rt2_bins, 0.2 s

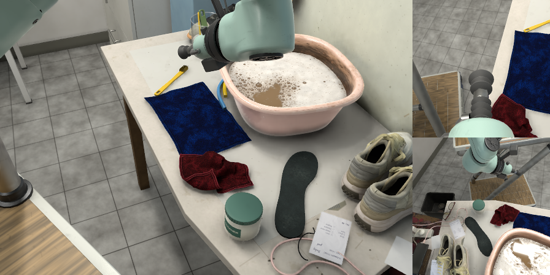R 87 568 317, -86 1 -51, -1 100 3, 40. Camera 540 131 676, -50 55 -67, 74 67 0

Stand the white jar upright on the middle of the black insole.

0 128 128 128 128 128 128 0
